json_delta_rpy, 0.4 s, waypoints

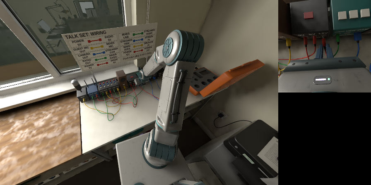R 575 -68 49, 47 6 -88, 11 -99 -1, 10. Base. Camera -3 125 639, 62 -21 -75, -32 -95 0

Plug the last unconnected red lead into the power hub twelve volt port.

{"arm": {"position": {"x": 11.2, "y": 1.1, "z": -0.4}, "rotation": {"roll": -0.2, "pitch": 0.8, "yaw": -0.2}, "grip": 0.00}, "base": {"forward": 0.2, "left": 0.0, "turn_left": 0.0}}
